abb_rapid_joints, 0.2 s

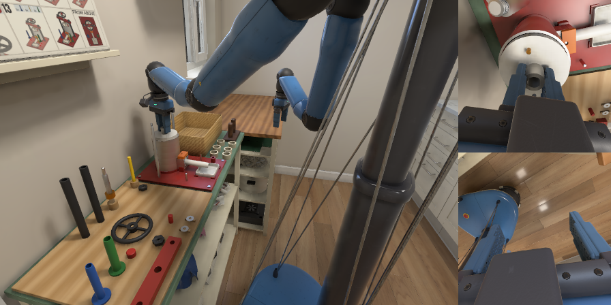R joints 46 1 114 0 -115 -46, 323 -467 142, 0 0 -100, 0 -100 0, 94. L joints -20 45 54 0 -100 -73, 647 6 193, 0 0 -100, -100 6 0, 25. Torso joints 803. Base. Camera -52 629 557, 47 -75 -47, -85 -53 1
T_ROB_R: MoveAbsJ [46.0,1.3,113.5,0.1,-114.8,-45.9], vmax, fine, tool0;
T_ROB_R: g_MoveTo 94.0;
T_ROB_L: MoveAbsJ [-20.3,45.4,54.4,0.1,-99.6,-73.4], vmax, fine, tool0;
T_ROB_L: g_MoveTo 25.4;
Set_torso [803.3];
Set_base [0.0,0.0,0.0];

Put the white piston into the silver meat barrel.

T_ROB_L: MoveAbsJ [-20.4,45.3,53.6,0.1,-98.6,-73.3], vmax, fine, tool0;
T_ROB_L: g_MoveTo 0.3;
